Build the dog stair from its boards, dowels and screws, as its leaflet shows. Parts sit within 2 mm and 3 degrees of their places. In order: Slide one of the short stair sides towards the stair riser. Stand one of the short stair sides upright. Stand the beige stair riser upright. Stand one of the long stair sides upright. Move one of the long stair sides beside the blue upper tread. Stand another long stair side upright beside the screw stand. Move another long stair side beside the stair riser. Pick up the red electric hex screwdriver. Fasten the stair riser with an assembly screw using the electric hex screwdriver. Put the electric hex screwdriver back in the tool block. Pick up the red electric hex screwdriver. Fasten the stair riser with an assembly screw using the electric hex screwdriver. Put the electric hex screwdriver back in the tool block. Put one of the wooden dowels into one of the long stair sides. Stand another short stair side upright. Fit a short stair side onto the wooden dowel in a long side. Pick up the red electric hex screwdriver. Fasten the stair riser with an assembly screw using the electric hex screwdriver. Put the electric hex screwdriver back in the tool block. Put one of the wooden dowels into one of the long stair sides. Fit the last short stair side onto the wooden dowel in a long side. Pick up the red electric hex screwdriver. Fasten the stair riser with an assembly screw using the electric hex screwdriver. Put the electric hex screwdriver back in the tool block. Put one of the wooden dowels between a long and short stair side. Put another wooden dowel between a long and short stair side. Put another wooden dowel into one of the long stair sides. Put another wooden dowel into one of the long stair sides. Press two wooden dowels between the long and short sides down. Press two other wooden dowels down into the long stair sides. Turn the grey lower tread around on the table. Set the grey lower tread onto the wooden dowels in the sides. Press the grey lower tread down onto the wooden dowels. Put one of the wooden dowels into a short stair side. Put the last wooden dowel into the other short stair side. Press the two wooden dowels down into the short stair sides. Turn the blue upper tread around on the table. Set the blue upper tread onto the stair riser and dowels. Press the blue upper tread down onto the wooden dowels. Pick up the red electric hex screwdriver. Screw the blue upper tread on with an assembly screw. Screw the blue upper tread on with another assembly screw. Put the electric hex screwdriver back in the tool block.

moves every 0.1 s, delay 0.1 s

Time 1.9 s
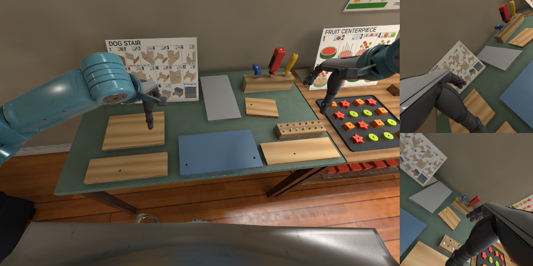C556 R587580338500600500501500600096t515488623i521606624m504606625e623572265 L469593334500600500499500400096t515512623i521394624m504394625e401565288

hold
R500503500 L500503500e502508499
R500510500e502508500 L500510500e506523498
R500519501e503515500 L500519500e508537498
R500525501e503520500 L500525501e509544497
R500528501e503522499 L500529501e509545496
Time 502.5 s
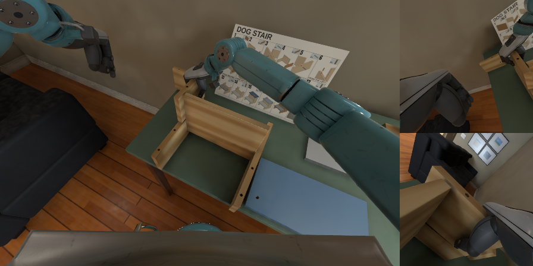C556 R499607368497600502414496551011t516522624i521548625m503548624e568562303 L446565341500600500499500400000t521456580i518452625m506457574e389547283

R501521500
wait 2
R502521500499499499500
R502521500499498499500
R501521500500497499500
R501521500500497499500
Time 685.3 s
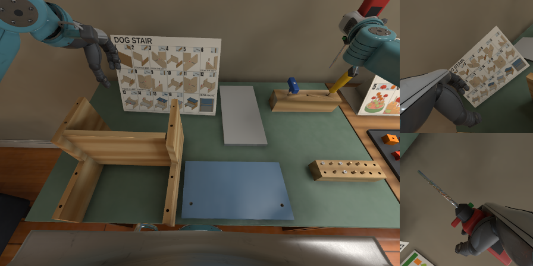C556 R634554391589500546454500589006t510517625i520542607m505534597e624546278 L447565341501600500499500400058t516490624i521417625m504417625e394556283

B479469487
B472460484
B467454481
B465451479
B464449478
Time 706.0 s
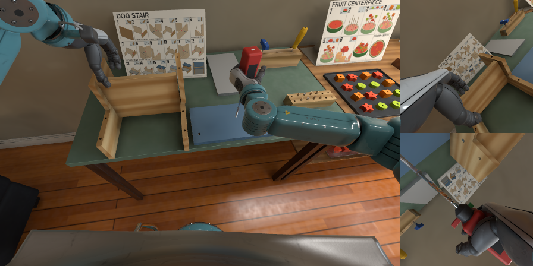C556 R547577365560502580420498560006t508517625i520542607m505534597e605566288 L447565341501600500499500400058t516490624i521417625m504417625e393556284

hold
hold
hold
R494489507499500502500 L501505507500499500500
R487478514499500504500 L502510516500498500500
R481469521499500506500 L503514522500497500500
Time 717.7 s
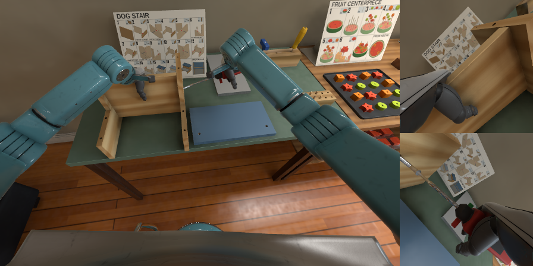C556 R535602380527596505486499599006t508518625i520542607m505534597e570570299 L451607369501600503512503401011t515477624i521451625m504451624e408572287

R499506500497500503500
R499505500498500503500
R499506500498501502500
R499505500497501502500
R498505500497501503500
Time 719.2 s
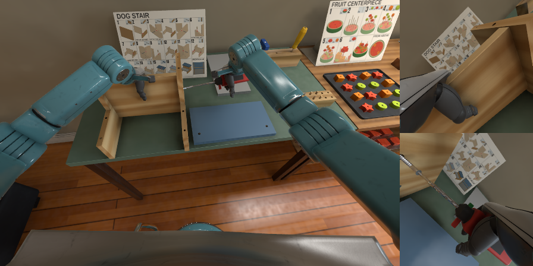C556 R534611378512599491487511599006t508518625i520542607m505534598e569572298 L451607369501600503512503401011t515477624i521451625m504451624e408572287

R498505500498501503500 Lt503457481i497530481
R498505500497501503500
R499505500497500503500
R499505500498500503500
R499505500498500503500
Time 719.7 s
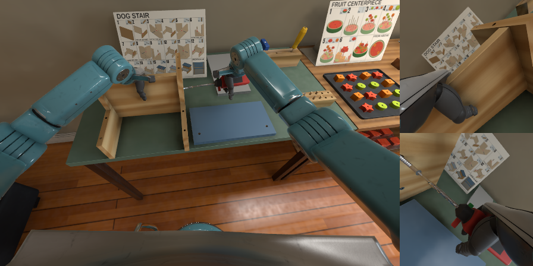C556 R533614378506599486487515598006t508518625i520542607m505534598e568572298 L451607369501600503512503401011t515477624i521451625m504451624e408572287

R499505500497500503500
R499505500497500502500
R499503500
R500501500500500501500
hold
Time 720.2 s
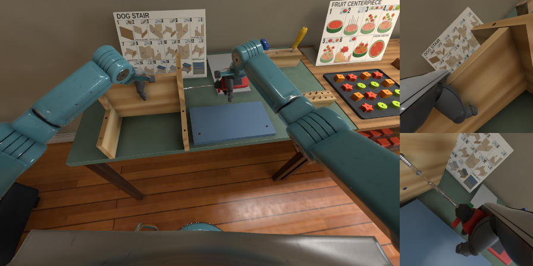C556 R532617377502598482486518597006t508518625i520542607m505534598e567571298 L451607369501600503512503401011t515477624i521451625m504451624e408572287

R500500501500500500500
hold
hold
R499499501
R497499500
R495499500
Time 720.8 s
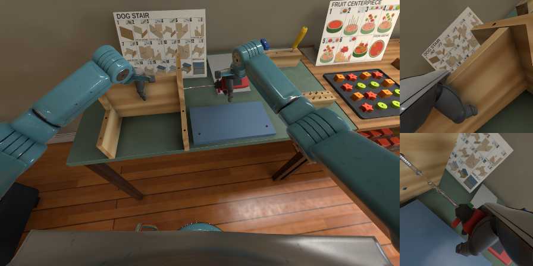C556 R532617377502598482486518597006t508518625i520542607m505534598e567572298 L451607369501600503512503401011t515477624i521451625m504451624e408572287

R495500500
R495500500
R495499500
R494499500
R493499500
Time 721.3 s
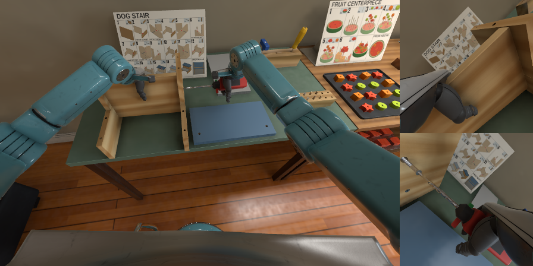C556 R530617377502598482487518597006t508518625i520542607m505534598e566572298 L451607369501600503512503401011t515477624i521451625m504451624e408572287

hold
hold
hold
hold
hold
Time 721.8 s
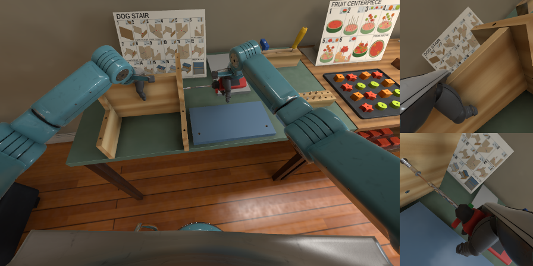C556 R530617377501598482487518598006t507518625i520542607m505534598e566572298 L451607369501600503512503401011t515477624i521451625m504451624e407572287

hold
hold
R494499500
R493499500
hold
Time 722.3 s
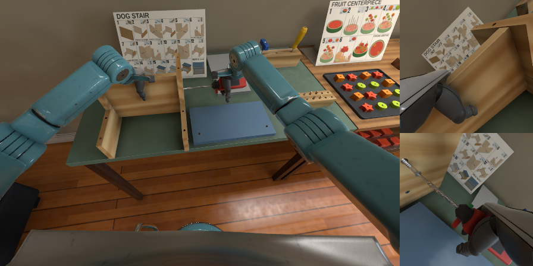C556 R530617377501598483487517598006t507518625i520542607m505534598e566572298 L451607369501600503512503401011t515477624i521451625m504451624e407572287

R492499499
hold
hold
R492498500
hold
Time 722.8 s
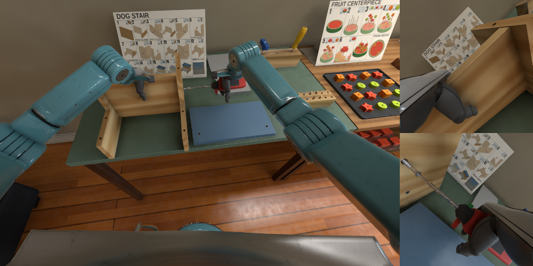C556 R529617377501599483487517598006t507518625i520542607m505534598e566572298 L451607369501600503512503401011t515477624i521451625m504451624e407572287

hold
hold
R492499499
hold
hold
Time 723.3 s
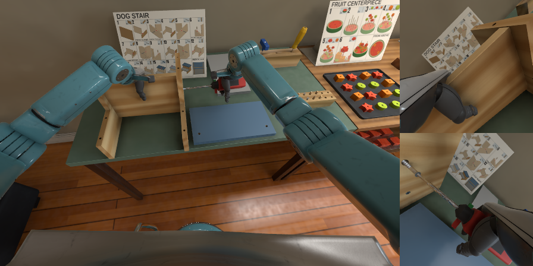C556 R529617377501599483487517598006t507518625i520542607m505534598e565572298 L451607369501600503512503401011t515477624i521451625m504451624e407572287

hold
hold
hold
R492498499
Lt503457481i497529481m502518488
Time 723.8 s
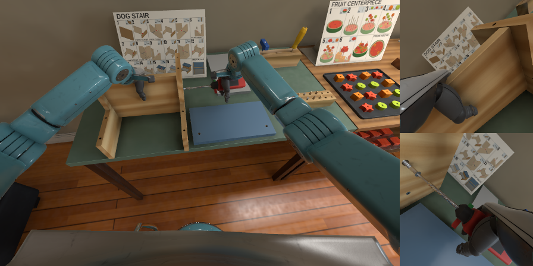C556 R529617377500599483487517598006t507518625i520542607m505534598e565572298 L451607369501600503512503401011t514477624i521451625m504451624e407572287

R492499499
hold
R492499499
hold
R491499499
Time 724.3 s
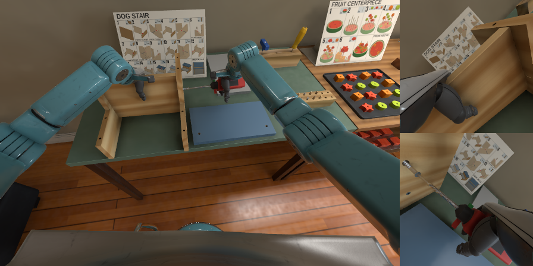C556 R528617377500599483487517598006t507518625i520542607m505534598e565572298 L450607369501600503512503401011t514477624i521451625m504451624e407572287

hold
hold
hold
hold
R490498499
hold
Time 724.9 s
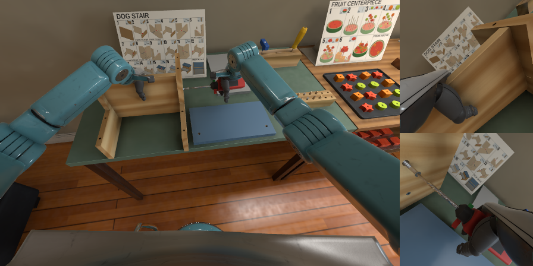C556 R528617377500599483487517598006t507518625i520542607m505534598e565572298 L450607369501600503512503401011t514477624i521451625m504451624e407572287

hold
R490499499 Lt506455479m501515491
hold
R490499499
R490498499
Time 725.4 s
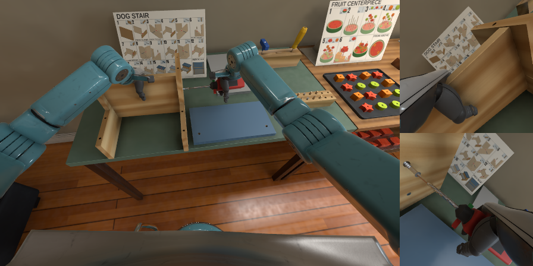C556 R528617377500599483487517598005t507518625i520542607m505534598e565572298 L450607369500600503512503401011t515477624i521451625m505450625e407572287

R490498500
R490499499
hold
R490499499
hold
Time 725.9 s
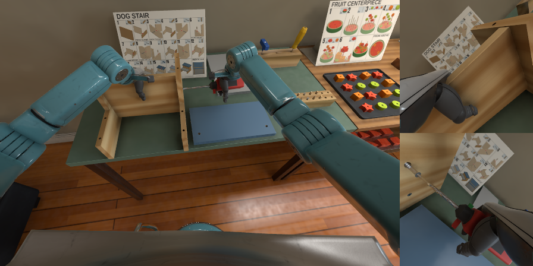C556 R527617377500599483487516598005t507518625i520542607m505534598e565572298 L450607369500600503512503401011t515477623i521451625m505450625e407572287

R490498499
hold
hold
R490499499
R490498499
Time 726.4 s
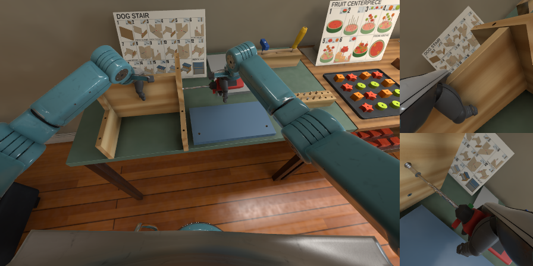C556 R527617377500599483487516598005t507518625i520542607m505534598e564572298 L450607369500600503512503401011t515477623i521451625m505450625e407572287

hold
R490498499
hold
hold
R490498499
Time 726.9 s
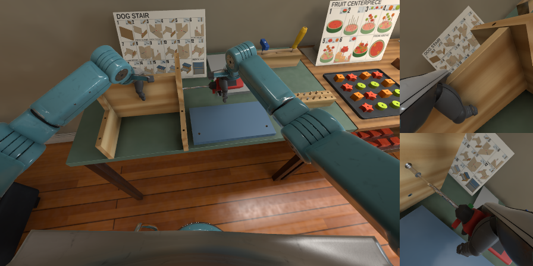C556 R526617377500599483487517598005t506518625i520542607m505534598e564572298 L450607369500600503512503401011t515477623i521451625m505450625e407572287

hold
R489498499
hold
hold
R490498499
hold
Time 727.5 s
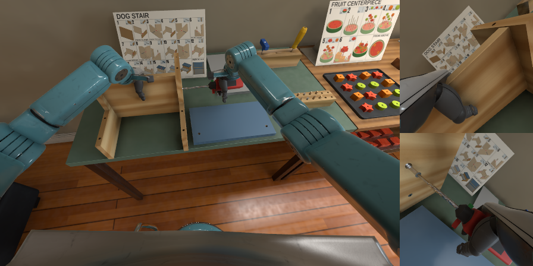C556 R526617377500599484487516598005t507518625i520542607m505534597e564572298 L450607369500600503512503401011t515477623i521451625m505450625e407572287

hold
hold
hold
hold
R490499499
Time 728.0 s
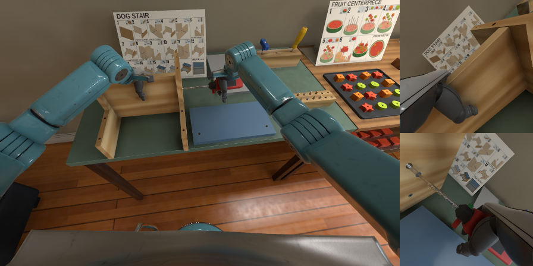C556 R526617377500599484487516598005t507518625i520542607m505534597e564572298 L450607369500600503512503401011t515477623i521451625m505450625e407572287

hold
R490499498
hold
R489498498
hold
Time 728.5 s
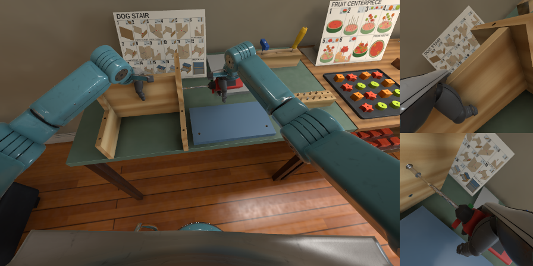C556 R526617377500599484487516598005t506518625i520542607m505534598e564572298 L450607369500600503512503401011t515477623i521451625m505450625e407572287

hold
hold
hold
hold
hold
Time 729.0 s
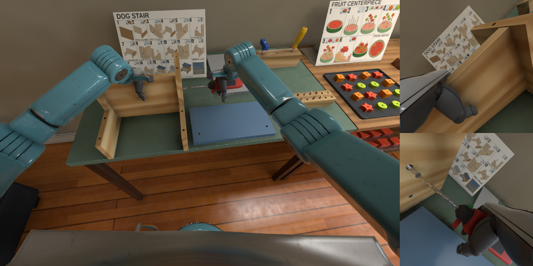C556 R526617377500599484487516598005t506518625i520542607m505534598e564572298 L450607369500600503512503401011t515477623i521451625m505450625e407572287

hold
R489498499
hold
R490499498
hold
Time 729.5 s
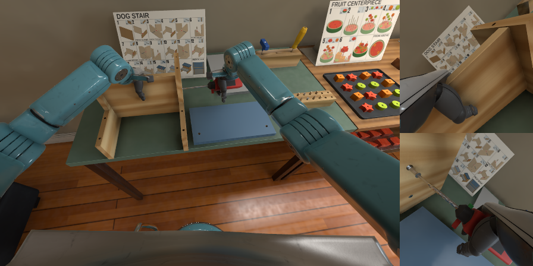C556 R525617377500599484487516598005t506518625i520542607m505534598e564572298 L450607369500600503512503401011t515477623i521451625m505450625e407572287

hold
R490498499
hold
hold
R490499498
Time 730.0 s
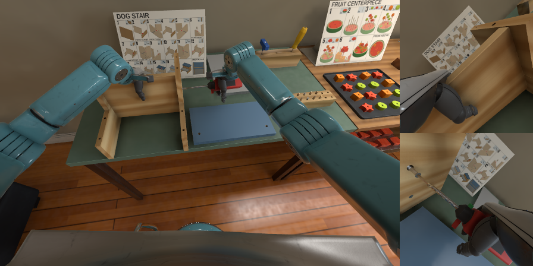C556 R525617377500599484487516598005t506518625i520542607m505534597e564572298 L450607369500600503512503401011t515477623i521451625m505450625e407572287

R489499498
hold
hold
hold
R490499498
hold
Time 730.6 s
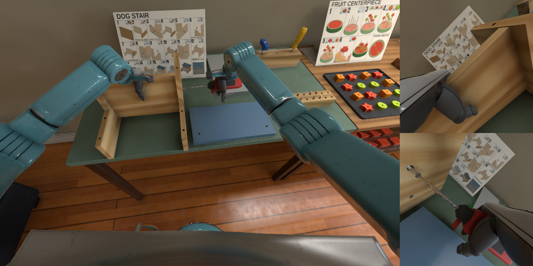C556 R525617377499599483487516598005t506518625i520542607m505534597e563572298 L450607369500600503512503401011t515477623i521451625m505450625e407572287

hold
hold
R489498499
hold
hold
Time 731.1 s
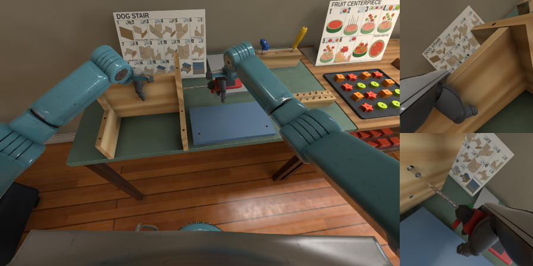C556 R525617377499599484487516598005t506518625i520542607m505534597e563572298 L450607369500600503512503401011t515477623i521451625m505450625e407572287

hold
R490499498
hold
hold
hold
R489499498
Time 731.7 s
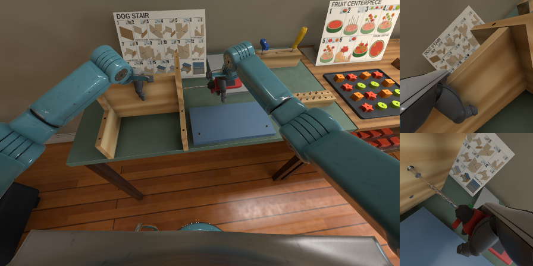C556 R525617377499599484487516598005t506518625i520542607m505534597e563572298 L450607369500600503512503401011t515477623i521451625m505450625e407572287

hold
hold
R490498498
hold
hold
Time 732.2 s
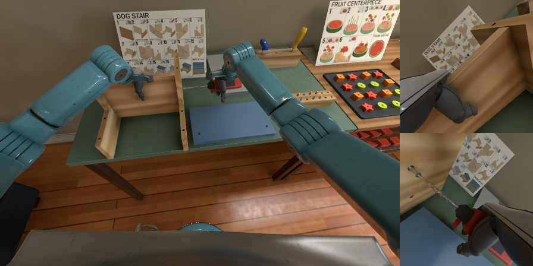C556 R525617377499599484487516598005t506518625i520542607m505534597e563572298 L450607369500600503513503401011t515477623i521451625m505450625e407572287

hold
R489499498
hold
hold
hold
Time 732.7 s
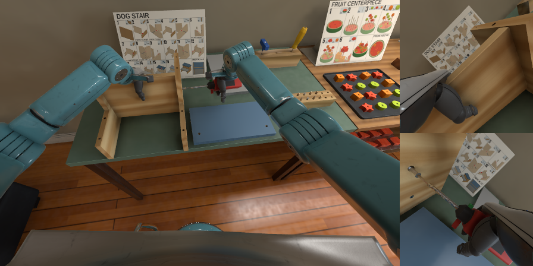C556 R525617377499599484487516598005t506518625i520542607m505534597e563572298 L450607369500600503513503401011t515477623i521451625m505450625e407572287

hold
hold
R490499498
hold
hold
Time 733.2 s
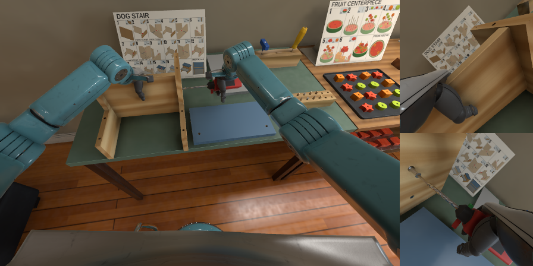C556 R525617377499599483487516598005t506518625i520542607m505534597e563572298 L450607369500600503512503401011t515477623i521451625m505450625e407572287

hold
hold
hold
R489499498
hold
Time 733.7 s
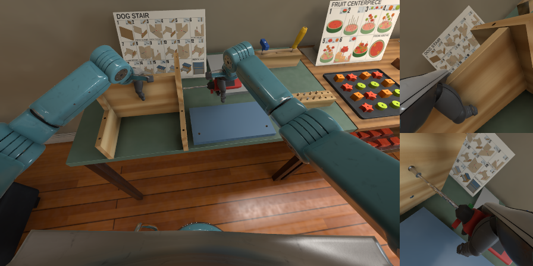C556 R525617377499599484487516598005t506518625i520542607m505534597e563572298 L450607369500600503512503401011t515477623i521451625m505450625e407572287

R488498498
hold
hold
hold
R488499498
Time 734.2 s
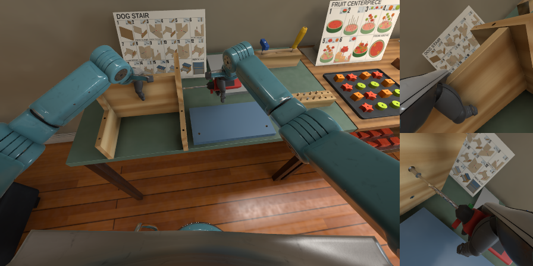C556 R524617377499599484487516598005t506518625i520542607m505534597e563572298 L450607369500600503513503401011t515477623i521451625m505450625e407572287

hold
hold
hold
hold
hold
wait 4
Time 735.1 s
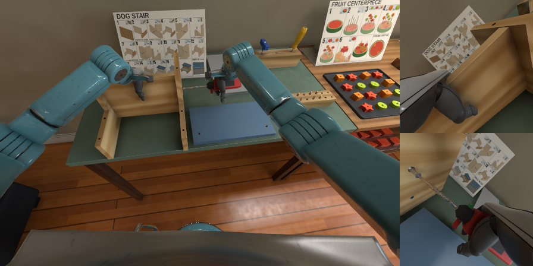C556 R524617377499599484487516598005t506518625i520542607m505534597e563572298 L450607369500600503513503401011t515477623i521451625m505450625e407572287

hold
hold
hold
hold
hold
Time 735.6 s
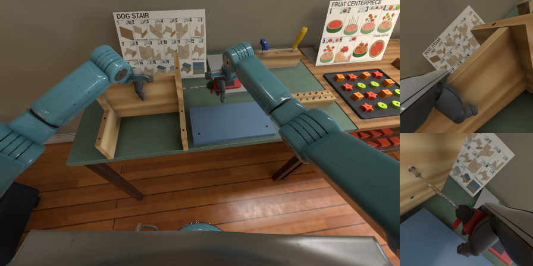C556 R524617377499599484487516598005t506518625i520542607m505534597e563572298 L450607369500600503513503401011t515477623i521451625m505450625e407572287

R488498498
hold
hold
hold
hold
